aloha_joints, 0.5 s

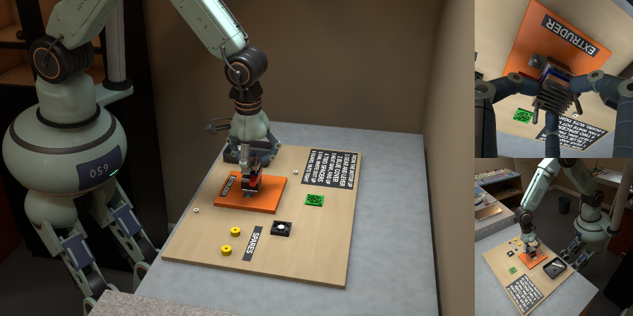R joints -14 29 103 2 39 -100, 459 137 94, -1 6 -100, -39 92 6, 41, tips 0 -25 133, 27 13 133, -27 13 133. Torso joints 251. Base. Camera 1110 -698 717, -56 67 -49, 78 63 -3
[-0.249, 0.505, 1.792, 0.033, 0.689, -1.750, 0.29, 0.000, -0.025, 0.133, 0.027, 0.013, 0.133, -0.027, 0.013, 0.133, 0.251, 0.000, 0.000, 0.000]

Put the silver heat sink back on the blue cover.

[-0.250, 0.523, 1.796, 0.034, 0.668, -1.749, 0.18, 0.000, -0.024, 0.133, 0.008, 0.011, 0.124, -0.008, 0.011, 0.123, 0.251, 0.000, 0.000, 0.000]
